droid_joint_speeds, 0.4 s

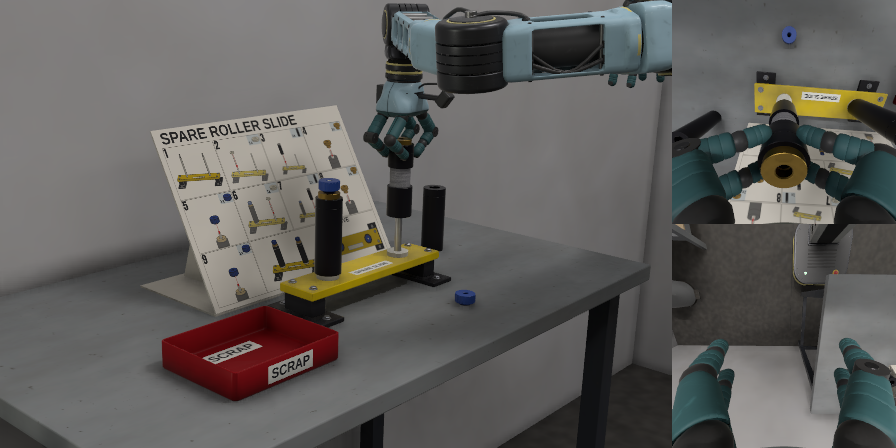R joints -7 120 16 125 -61 80 129, 368 -300 316, 0 0 -100, 0 100 0, 112, tips 19 -66 131, 19 66 131, -19 66 131, -19 -66 131. L joints 80 54 -78 96 -96 93 134, 504 261 208, 1 0 -100, -5 100 0, 20, tips 19 18 108, 19 -18 108, -19 -18 108, -19 18 108. Torso joints 812. Base. Camera -435 1472 523, 64 -72 -27, -74 -67 2

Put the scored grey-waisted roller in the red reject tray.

[-0.01, 0.00, 0.00, 0.00, -0.01, -0.01, 0.00, 0.00, 0.000, 0.000, 0.000, 0.000, 0.000, 0.000, 0.000, 0.000, 0.000, 0.000, 0.000, 0.000, 0.38, -0.03, 0.13, -0.12, 0.24, 0.42, -0.05, 0.96, 0.000, -0.003, 0.000, 0.000, 0.007, -0.005, 0.000, 0.005, -0.003, 0.000, -0.006, -0.003, 0.003, 0.000, 0.000, 0.000]
